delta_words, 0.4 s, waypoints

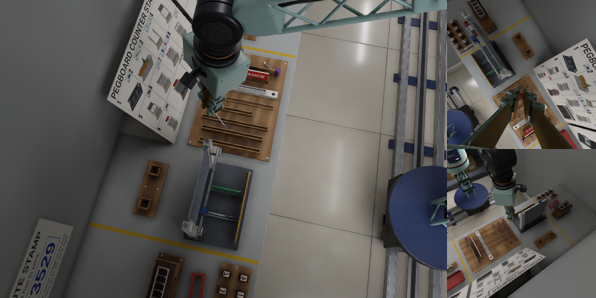R -33 801 388, -9 100 -1, -59 -5 81, 12. Camera 1096, 0 95 32, 100 0 0

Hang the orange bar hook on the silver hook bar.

R left 3 up 37 near 106 ccw 21 tipright 1 close 12
